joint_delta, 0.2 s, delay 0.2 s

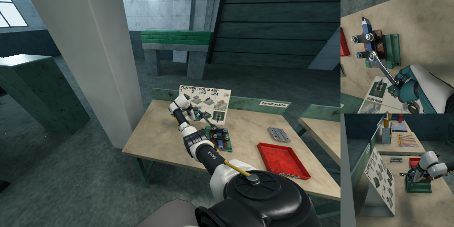R joints 45 21 45 -24 -92 -110, 481 -590 1016, -7 -96 -27, -21 28 -94, 0, tips 21 44 121, 23 61 124, 4 54 120, -10 40 66, -21 39 59. Torso joints 456. Base. Camera 64 -51 1568, 64 -41 -65, -53 -85 0

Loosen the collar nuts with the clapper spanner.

R447497597511481456500t500525486i498486495m500492496l500500500 B500500500
